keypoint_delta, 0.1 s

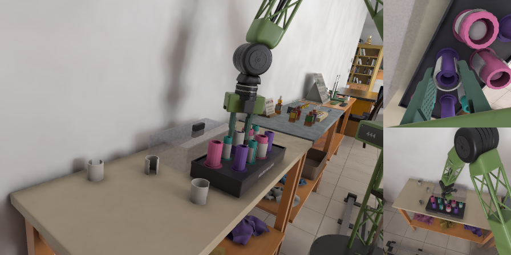R 173 244 742, 0 100 0, 99 0 15, 36. Base. Camera 332, 3 29 96, 99 -11 0

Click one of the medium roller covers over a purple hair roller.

R500518500509500501491500499 B500500500
